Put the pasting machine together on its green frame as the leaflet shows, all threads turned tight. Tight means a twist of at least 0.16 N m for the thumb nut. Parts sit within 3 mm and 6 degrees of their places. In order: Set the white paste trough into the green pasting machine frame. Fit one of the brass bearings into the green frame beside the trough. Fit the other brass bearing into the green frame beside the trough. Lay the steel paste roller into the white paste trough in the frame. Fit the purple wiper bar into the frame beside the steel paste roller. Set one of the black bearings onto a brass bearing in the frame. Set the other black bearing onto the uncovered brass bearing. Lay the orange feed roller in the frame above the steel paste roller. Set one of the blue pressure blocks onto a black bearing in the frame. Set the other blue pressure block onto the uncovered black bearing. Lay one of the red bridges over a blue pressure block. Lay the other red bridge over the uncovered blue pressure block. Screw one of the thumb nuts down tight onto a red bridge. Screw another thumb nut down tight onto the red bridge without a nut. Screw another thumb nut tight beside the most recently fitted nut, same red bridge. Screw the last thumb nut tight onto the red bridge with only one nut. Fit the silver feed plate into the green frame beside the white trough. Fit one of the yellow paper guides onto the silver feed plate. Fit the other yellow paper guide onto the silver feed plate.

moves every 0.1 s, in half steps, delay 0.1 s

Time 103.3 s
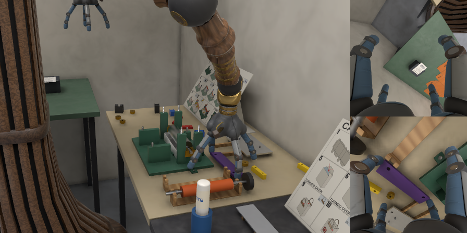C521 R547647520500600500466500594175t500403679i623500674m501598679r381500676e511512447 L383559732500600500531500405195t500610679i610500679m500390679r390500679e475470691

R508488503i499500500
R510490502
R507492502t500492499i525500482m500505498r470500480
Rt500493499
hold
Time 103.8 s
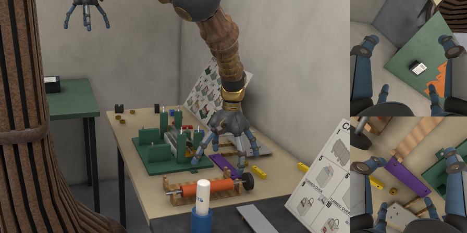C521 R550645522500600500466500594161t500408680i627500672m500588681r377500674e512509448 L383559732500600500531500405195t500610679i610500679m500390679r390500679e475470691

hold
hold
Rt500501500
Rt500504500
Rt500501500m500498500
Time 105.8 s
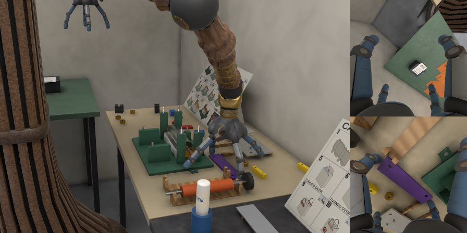C521 R549652523500600500465500594188t500397678i646500658m500605677r354500657e512515451 L383560732500600500531500405195t500610679i610500679m500390679r390500679e475470691

Rt500510503i493500506m500481505r507500506
Rt500512502i492500506m500480504r508500506
Rt500511502i492500506r508500506
Ri492500506r508500506
Rt500509502i492500505r508500505
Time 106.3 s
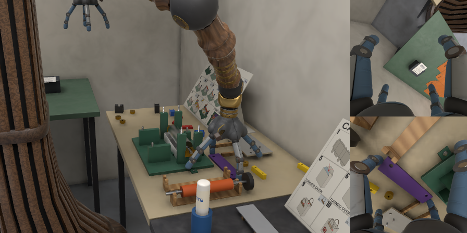C521 R549651523500600500465500594177t500402679i637500664m500599679r362500664e512515451 L383560732500600500531500405195t500610679i610500679m500390679r390500679e475470691

Rt500510502i492500505m500483503r508500505
Ri492500505r508500505
Ri492500505r508500505
Rt500510501i491500505m499482502r508500504
R499506496i491500504r508500504
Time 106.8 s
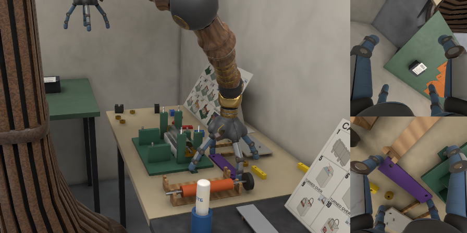C521 R549651523500600500465500594177t500402679i626500672m500598679r374500672e512515451 L383560732500600500531500405195t500610679i610500679m500390679r390500679e475470691

R498498494i491500504r507500504
R499486496
R502468499499500498500t500511502m501485503r503500502
R508464503
R522474507e517484517
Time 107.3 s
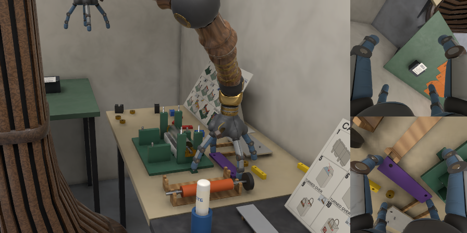C521 R549648523500600499465501594175t500402679i617500676m500596679r383500677e512512450 L383559732500600500531500405195t500610679i610500679m500390679r390500679e475470691

R537488512499500498500
R550494515
R551498516499502498500
R550500515
R540502512499500498500
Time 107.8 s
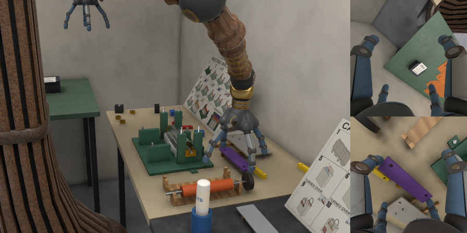C521 R560645526501600498465502594175t500403679i616500676m500597679r384500677e517511456 L383559732500600500531500405195t500610679i610500679m500390679r390500679e475470691

R524510506
R510512502
R503506500
Re506498510
hold
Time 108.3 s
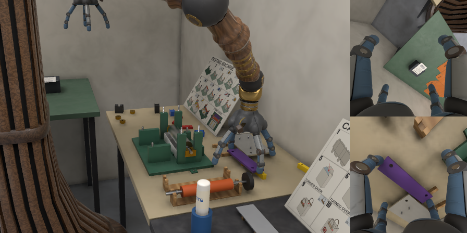C521 R567647528501600498465503594175t500403679i616500676m501597679r384500677e518513461 L383559732500600500531500405195t500610679i610500679m500390679r390500679e475470691

hold
Rt500505501m500491501
Rt500501500m500499500
Rt500499500m500501500
Rt500499500m500502500
Rt500498500
hold
Ri505500498m500502500r494500497
Rt500498500i515500492m500504500r483500491
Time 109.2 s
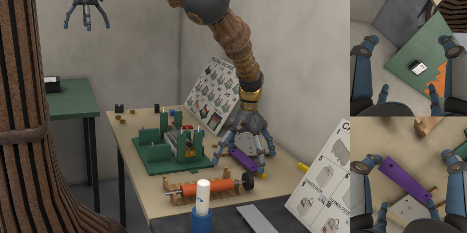C521 R567647528501600498465503594181t500400679i616500676m501600679r384500677e519512461 L383559732500600500531500405195t500610679i610500679m500390679r390500679e475470691

Ri517500490r478500486
Rt500498500i516500490r481500487
Ri513500491r487500490
Rt500499500i510500493r492500493
R496500498i508500494r495500496
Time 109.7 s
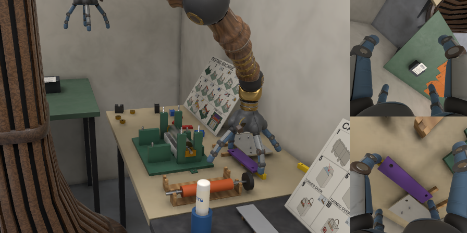C521 R567647528501600497465503594187t500397679i635500665m501604679r361500663e519512461 L383559732500600500531500405195t500610679i610500679m500390679r390500679e475470691

R490502495i505500496
R486504493m499500500
R486504493
R489502494
hold
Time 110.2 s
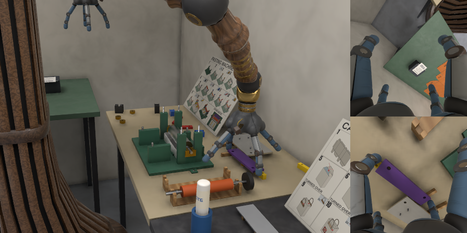C521 R565648527501600498465503594188t500397679i645500658m500604679r354500658e518513460 L383559732500600500531500405195t500610679i610500679m500390679r390500679e475470691

R497500500
Rt500502500m500498500
Rt500508500m500492500
Rm500496500
Rt500503501i498500502m500495502r502500502
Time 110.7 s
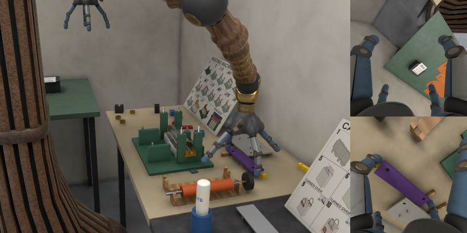C521 R564648527501600498465503594185t500398679i646500658m500602679r354500658e518513460 L383559732500600500531500405195t500610679i610500679m500390679r390500679e475470691

Rt500502501i493500506m500492502r506500505
Rr508500506
Rt500504500i492500506r508500506
Rt500506501i492500506m500493501r508500506
Ri492500506r508500505
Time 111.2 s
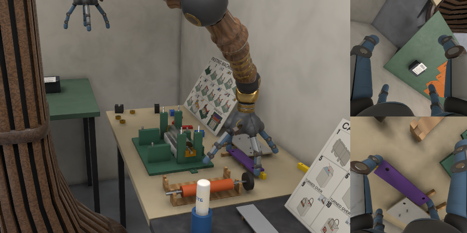C521 R564648527501600498465503594177t500401679i639500663m500597680r362500664e518513460 L383559732500600500531500405195t500610679i610500679m500390679r390500679e475470691

Ri492500505r508500505
Rr508500505
Ri496500502r508500505
Ri495500503r507500504
R499492498i494500503
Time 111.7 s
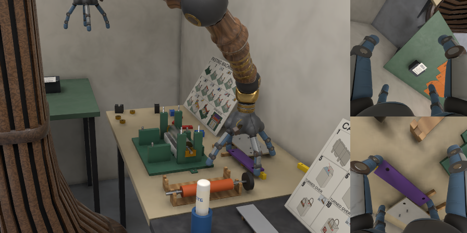C521 R564648527501600497465503594176t500402679i628500671m500597679r375500672e518513460 L383559732500600500531500405195t500610679i610500679m500390679r390500679e475470691

R499484498
R499476498
R497472500
R497470500
R496468498
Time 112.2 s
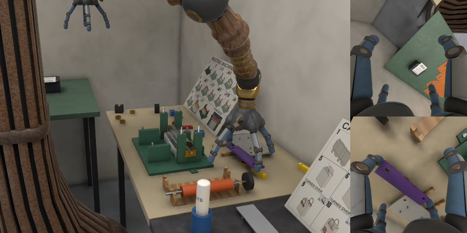C521 R564644527501600498465503594176t500402679i621500674m500597679r379500674e518510458 L383559732500600500531500405195t500610679i610500679m500390679r390500679e475470691

R489472494
R478478493e501484492
R468486488501502502500e495488486
R460494485e489496478
R454500484501502502500e485504476
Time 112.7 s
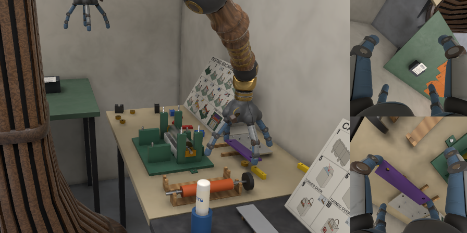C521 R560637525501600498466503594176t500402679i621500674m500597679r379500674e517505453 L383559732500600500531500405195t500610679i610500679m500390679r390500679e475470691

R454500484503502503500e486500478
R460500485
R465500488
R476498491
hold
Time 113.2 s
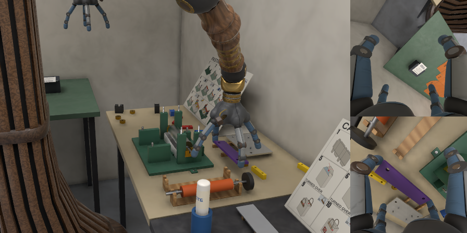C521 R549638522500600499467501594176t500402679i621500674m500597679r379500674e513505446 L383559732500600500531500405195t500610679i610500679m500390679r390500679e475470691

hold
hold
hold
R497514500502498499500
R494530500t500504501i501500500m500494501r499500499
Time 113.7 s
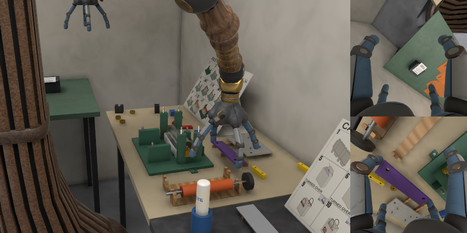C521 R548638521500600499467501594176t500402679i621500674m500597679r379500674e512505446 L383559732500600500531500405195t500610679i610500679m500390679r390500679e475470691

R493534498502498499500t500503500i503500498m500496500r497500498
R495526497502496499500i506500497r494500497
R495514497t500502500i507500496m500497500r492500496
Ri507500496m500497501r492500496
R497498500i506500496r494500496
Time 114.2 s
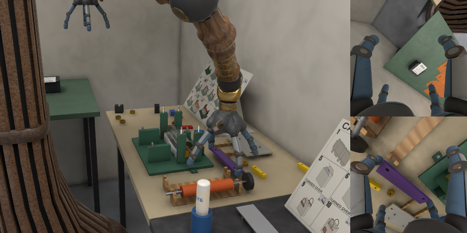C521 R547645521500600500465500594177t500402679i627500671m500598679r373500671e511510446 L383559732500600500531500405195t500610679i610500679m500390679r390500679e475470691

Ri506500496m500497501r495500497
Ri505500497m500498501r496500497
Ri504500497
Rr495500496
Rt500501500i502500499
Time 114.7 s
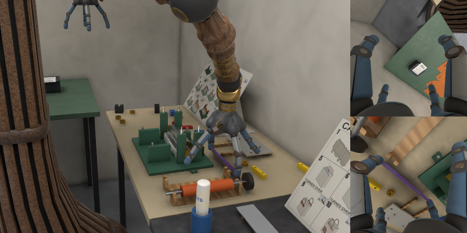C521 R547645521500600500465500594177t500402679i636500666m500599679r367500668e511510446 L383559732500600500531500405195t500610679i610500679m500390679r390500679e475470691

hold
Ri501500499
Ri503500497
Rr499500499
Rm500497500
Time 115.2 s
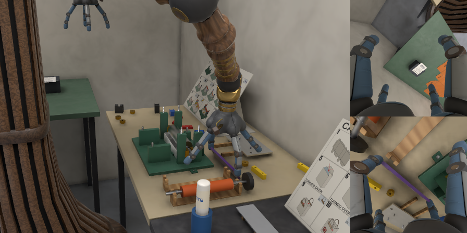C521 R547645521500600500465500594178t500402679i636500666m500599679r359500662e511510446 L383559732500600500531500405195t500610679i610500679m500390679r390500679e475470691

R504498502t500502500i505500496
R511498504r499500499
R512498505t500503501m500496501
R512498505
R511498504
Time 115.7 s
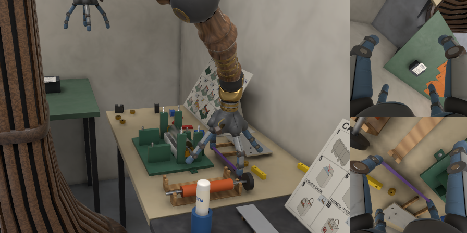C521 R549645522500600500465500594177t500402679i637500665m500598679r362500664e512510448 L383559732500600500531500405195t500610679i610500679m500390679r390500679e475470691

R511498504
R511498504
R512500505
R512502505e512504519
R511504504e510504518
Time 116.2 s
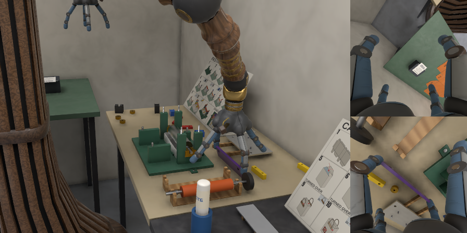C521 R552645523500600500465500594177t500402679i638500665m500598679r362500665e513511450 L383559732500600500531500405195t500610679i610500679m500390679r390500679e475470691

R511504504e508506515
R508504503
R504502502
hold
hold
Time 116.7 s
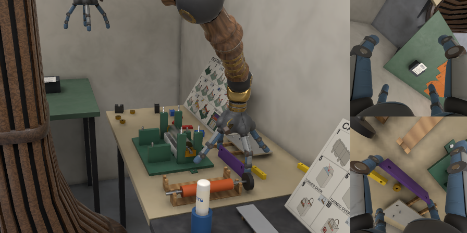C521 R555646524500600500465500594177t500402679i638500665m500598679r362500665e515511452 L383559732500600500531500405195t500610679i610500679m500390679r390500679e475470691

R496500498i502500498r498500498
R492500497i501500499r499500499
Rt500501500i501500499m500499500r499500499
Rt500499500i502500499m501501500r498500499
Rt500498500m501501500
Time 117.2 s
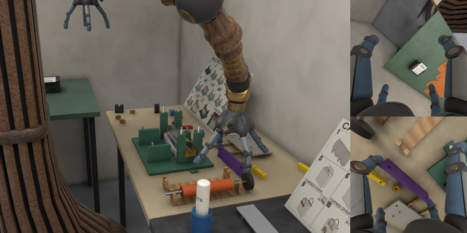C521 R555646524500600500465500594177t500402679i636500666m500598679r364500666e514511452 L383559732500600500531500405195t500610679i610500679m500390679r390500679e475470691

Rt500498500m500502500
Rt500497500m500503500
Rt500497500i504500497m500503500r496500497
Ri506500495r494500495
Rt500499500i506500495r494500494
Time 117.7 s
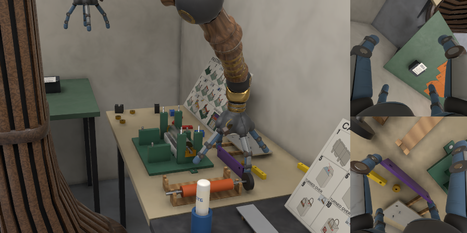C521 R555646524500600500465500594186t500397679i638500664m501603679r362500664e514511452 L383559732500600500531500405195t500610679i610500679m500390679r390500679e475470691

Ri504500496r495500496
Ri504500497r495500496
Ri503500497
Rm499500500
hold
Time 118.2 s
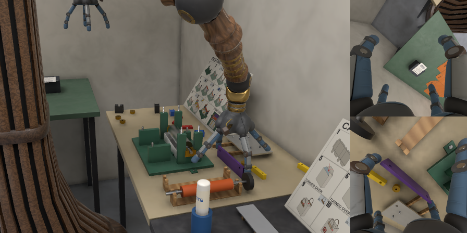C521 R555646524500600500465500594187t500396679i644500660m501603679r356500660e514511452 L383559732500600500531500405195t500610679i610500679m500390679r390500679e475470691

hold
R495492497
R490486495498498501500
hold
hold
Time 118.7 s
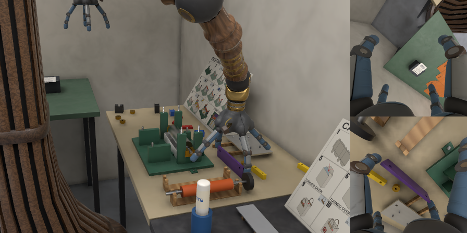C521 R554645524500600500464500593187t500396679i646500658m500603679r354500658e514510451 L383559732500600500531500405195t500610679i610500679m500390679r390500679e475470691

hold
R499498498
hold
R496498498502500499500
R493496498t500503500m500497500
Rt500509500m500491500
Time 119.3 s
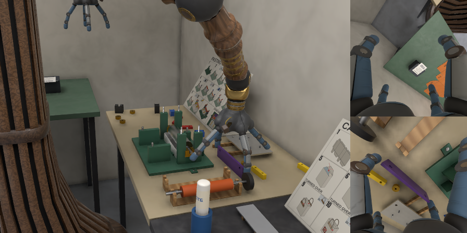C521 R554644523500600500464500593187t500396679i646500658m500603679r354500658e514510451 L383559732500600500531500405195t500610679i610500679m500390679r390500679e475470691

Rt500505501m500498501
R497500500t500501500i496500503m500497501r503500503
Ri493500506r505500504
Rt500501500i493500506m500495501r505500504
Rt500502501i494500505r504500504
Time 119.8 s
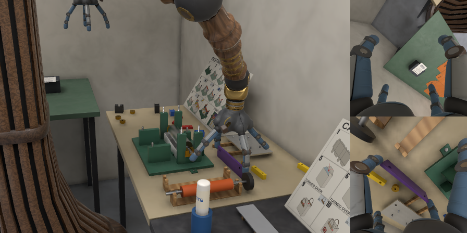C521 R553644523500600500464500593178t500401679i642500660m500599679r357500660e514510450 L383559732500600500531500405195t500610679i610500679m500390679r390500679e475470691

Rt500503501i495500504r506500504
Ri496500503r506500504
Rr505500503
Ri498500501
Rr501500501
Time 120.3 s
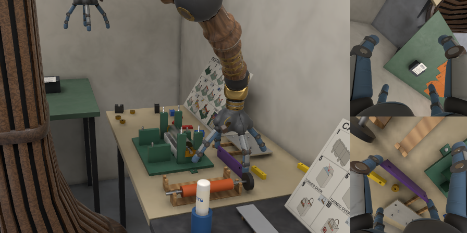C521 R553644523500600500464500593177t500401679i634500667m500598679r366500667e514510450 L383559732500600500531500405195t500610679i610500679m500390679r390500679e475470691

R500498500
R501492502
R504488502
R508490503
R511494504
R512496505
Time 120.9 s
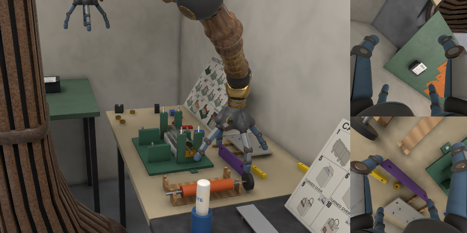C521 R554643524500600500464500593177t500401679i634500667m500598679r366500667e514509451 L383559732500600500531500405195t500610679i610500679m500390679r390500679e475470691

R512498505
R512502505
R512504505
R511504504
R511506504
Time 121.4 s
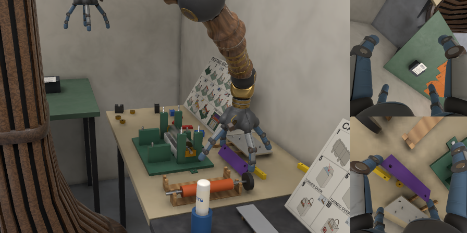C521 R559643526500600500464500593177t500401679i634500667m500598679r366500667e516510453 L383559732500600500531500405195t500610679i610500679m500390679r390500679e475470691

R510508505
R508510503
R507510502e506506516
R504512502e506506516
R504512502
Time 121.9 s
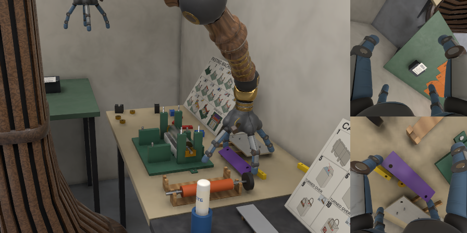C521 R561646527500600500464500593177t500401679i634500667m500598679r366500667e517512456 L383559732500600500531500405195t500610679i610500679m500390679r390500679e475470691

R501512502
R500506500
hold
hold
R503496500499500498500
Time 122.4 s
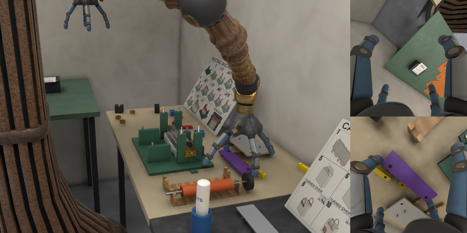C521 R562649527500600500464500593177t500401679i634500667m500598679r366500667e517513458 L383559732500600500531500405195t500610679i610500679m500390679r390500679e475470691

R507494502496500498500
R508496503493500498500
R505500503
R503504503
R500504500499500498500
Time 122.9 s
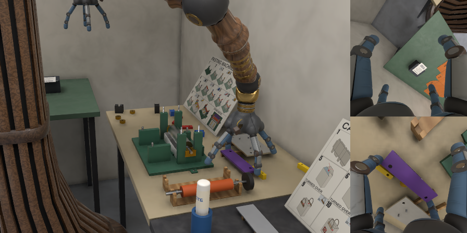C521 R564648528501600497464503593177t500401680i634500667m500598679r366500667e518513461 L383559732500600500531500405195t500610679i610500679m500390679r390500679e475470691

R499502498
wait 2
Rt500504501i501500500m500494501r499500500
Rt500509501i498500501m500488502r502500501
Rt500514501i494500504m500480502r506500504
Ri492500505m500479502r507500504
Rt500514501i492500505r508500505
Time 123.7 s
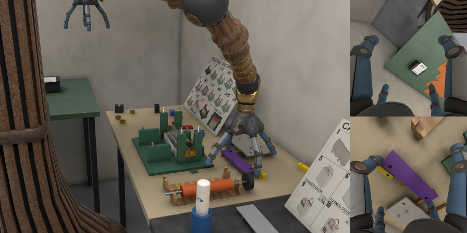C521 R564649528501600497464504593175t500403680i632500668m500597679r367500668e518514461 L383559732500600500531500405195t500610679i610500679m500390679r390500679e475470691

R499496498t500514502i492500505r508500505
R500482500i493500504r508500504
R507462502500502500500
R517440504500504503500i497500501r504500502
R525428510498504504500i497500501r504500502e517458507
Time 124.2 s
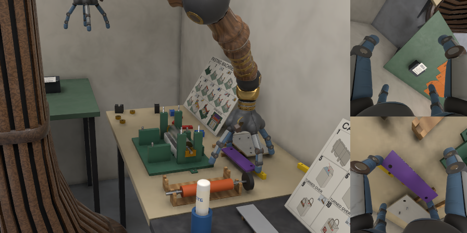C521 R565645528502600497464504593175t500403679i621500675m500597679r380500675e519511460 L383559732500600500531500405195t500610679i610500679m500390679r390500679e475470691

R523428523500504503500e523462520
R510440542500504503500i497500501e521472527
R495460563e520486538
R479480579e522502552
R470490587e520510559
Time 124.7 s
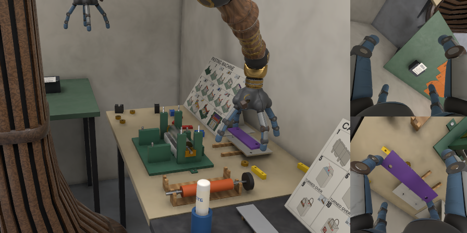C521 R569629537499600496468503595175t500403679i616500677m500597679r384500677e524502464 L383559732500600500531500405195t500610679i610500679m500390679r390500679e475470691

R465494587e517512559
R453496576e514510552
R437498561e509508537
R423498533e502506511
R413500507501500502500e495506488
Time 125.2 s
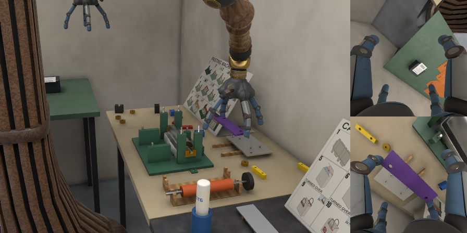C521 R558627559499600496468504595175t500403679i616500677m500597679r384500677e528504477 L383560732500600500531500405195t500610679i610500679m500390679r390500679e475470691

R411500490e491506478
R412502484e491506478
R419508484501500502500e490514482
R427516484e490518485
R446522487e492518494
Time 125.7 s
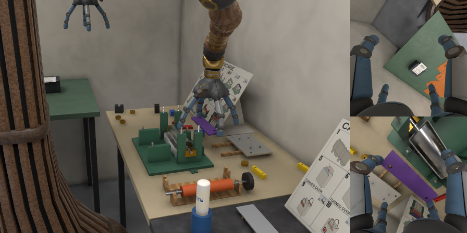C521 R536628559499600496468503595175t500403679i616500677m500597679r384500677e526505472 L383559732500600500531500405195t500610679i610500679m500390679r390500679e475470691

R465522491
R483512493
hold
hold
hold
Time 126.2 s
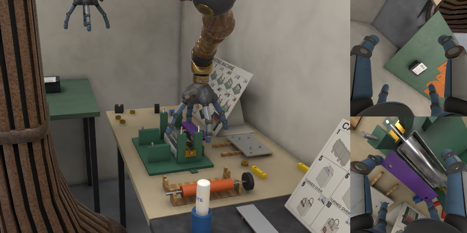C521 R526633557498600497468503595175t500403679i616500677m500597679r384500677e524508470 L383559732500600500531500405195t500610679i610500679m500390679r390500679e475470691

R497500500
R494504500500500503500
R492508497498500504500
R493508495497500505500
R493508495498500507500
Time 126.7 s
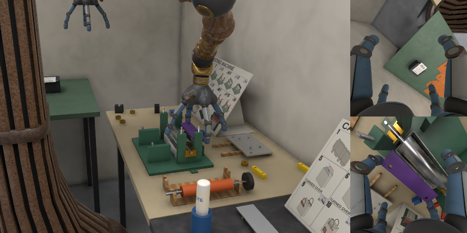C521 R525634557496600496468503595175t500403679i616500677m500597679r384500677e524509471 L383559732500600500531500405195t500610679i610500679m500390679r390500679e475470691

R493506498
R495506497500500503500
R496508495
R497510497
R499510498
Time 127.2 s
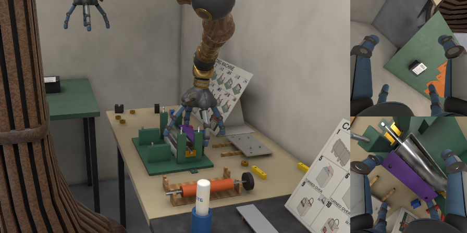C521 R523637556492600495468502595175t500403679i616500677m500597679r384500677e524511472 L383559732500600500531500405195t500610679i610500679m500390679r390500679e475470691

R499508498
R499508498
R499510498
R499510498
R499506498
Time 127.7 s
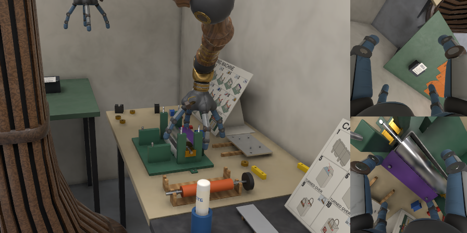C521 R524640556492600495468502595175t500403679i616500677m500597679r384500677e523513472 L383559732500600500531500405195t500610679i610500679m500390679r390500679e475470691

R499502498
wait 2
Rt500507501m500490502
Rt500499500m500500501
Rm500501500
Rt500499500m500501500
Rt500498501m500502500
Rt500498501m500502500
Rt500497500i504500498m500504500r496500498
